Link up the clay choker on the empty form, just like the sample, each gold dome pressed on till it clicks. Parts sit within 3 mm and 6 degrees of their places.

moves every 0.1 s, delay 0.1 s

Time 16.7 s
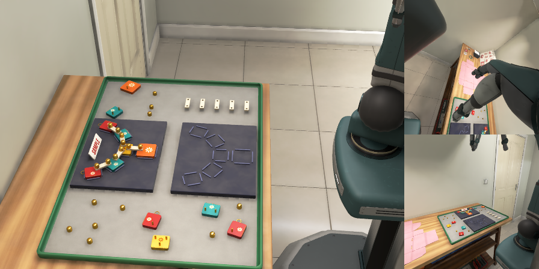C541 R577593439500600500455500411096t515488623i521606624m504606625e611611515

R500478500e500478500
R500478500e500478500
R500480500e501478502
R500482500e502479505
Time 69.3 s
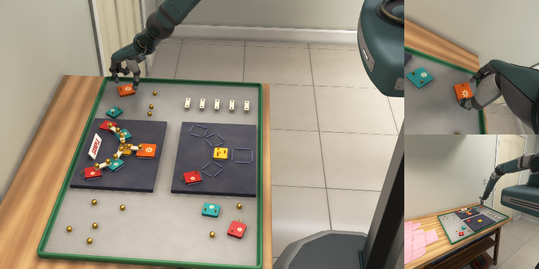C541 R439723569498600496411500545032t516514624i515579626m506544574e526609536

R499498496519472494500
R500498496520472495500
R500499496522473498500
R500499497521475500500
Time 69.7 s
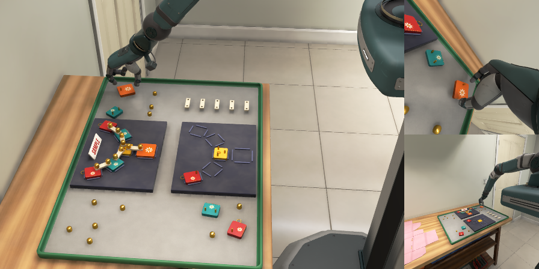C541 R439722568502597524400500507032t516514624i515579626m506544574e525608534

R500500498514484500500
hold
hold
hold
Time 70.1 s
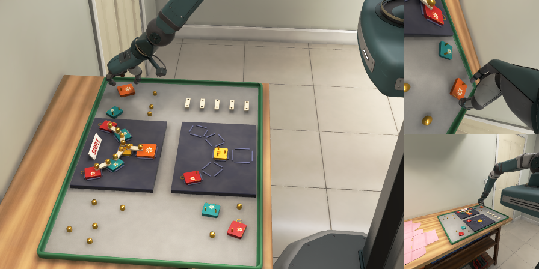C541 R439722568496592540401501488032t516514624i515579626m506544574e525607533

hold
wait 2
R500507499507493502500
R501513498514487503500
R502517497514488503500
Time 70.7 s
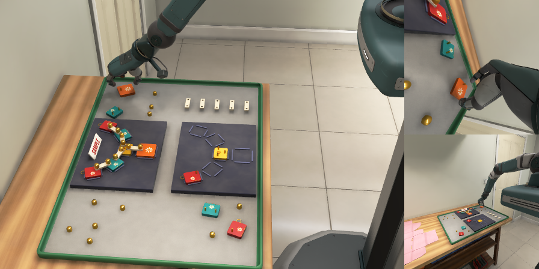C541 R439723568492589545402500482032t516514624i515579626m506544574e525607533

R501514498509492502500
R500509499
R500503500501499501500
R500501500
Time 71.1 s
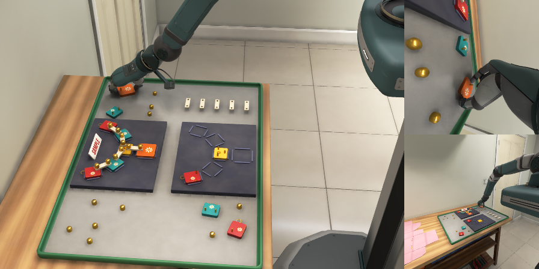C541 R439728568485583553404500473032t515514624i515579626m506544574e525612532

R500501500500500500500
Rt500505501i500495500
hold
Rt500505500i500494500
Rt500505500i500494500
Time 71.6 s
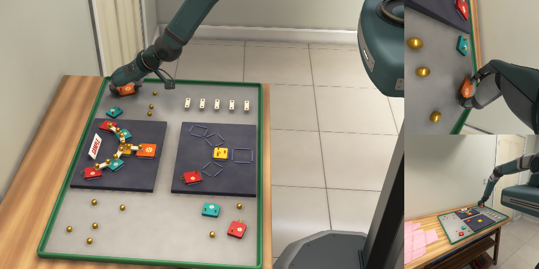C541 R439728568485583554404500473029t515516625i515576626m506544574e525612532

Rt501503499i501496499
Rt501504499i501496499m500500497
R499501500499501500500t501506499i501495499
R499500500493506499500m500500497
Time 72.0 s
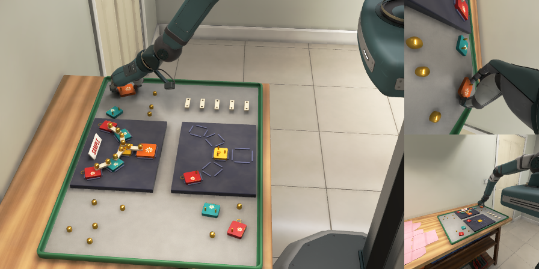C541 R439728568485583554404500473028t514516624i515575625m506544574e525613532

R498500501486512497500m500500497
R498499503482516497500
R498499504481519498500
R499500505481521499500
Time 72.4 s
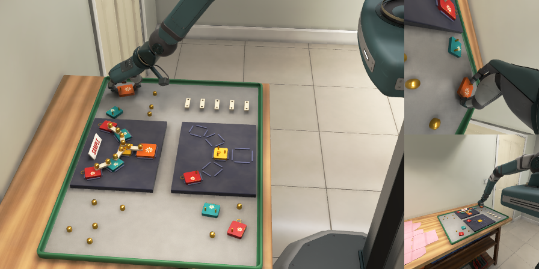C541 R439727568494591542401499486027t514517624i515574625m506544569e525613532

R499500504482522500500
R500500504482523502500
R500501504482524504500
R501501504482525505500
